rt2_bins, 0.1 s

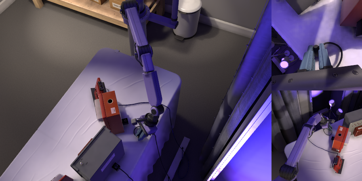R 594 333 26, 41 -26 -88, -55 -83 -1, 15. Camera 999 625 1275, -43 -30 -85, -48 88 -7

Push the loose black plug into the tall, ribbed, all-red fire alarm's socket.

0 128 128 129 128 128 128 255
